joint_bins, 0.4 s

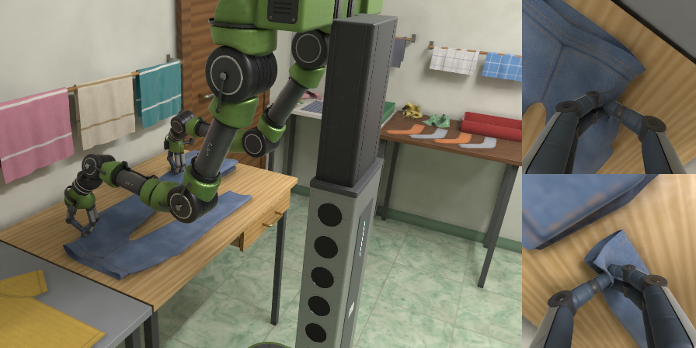R joints 5 22 72 -13 -57 -159, 669 -294 857, 0 0 -100, -93 38 0, 0, tips 0 -6 141, 12 7 144, -12 7 144. L joints -3 16 81 -20 -62 -147, 631 222 851, 0 0 -100, 90 43 0, 0, tips 0 0 140, 12 -2 144, -12 -3 144. Torso joints 681. Base. Camera -406 1088 1631, 41 -82 -41, -88 -46 5

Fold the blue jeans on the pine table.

129 115 164 131 106 122 0 128 128 128 128 128 128 128 128 128 127 119 153 130 112 123 0 128 128 128 128 128 128 128 128 128 128 128 128 128
